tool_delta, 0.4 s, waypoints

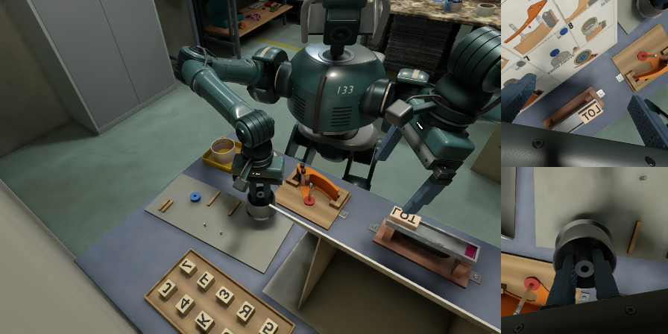R -18 570 476, 0 100 0, -98 0 18, 20. L 216 385 346, -27 96 -1, -6 0 100, 110. Base. Camera 1513, -5 70 71, 100 7 0

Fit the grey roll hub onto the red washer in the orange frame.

R441410456500500442494 L500500500 B500500500
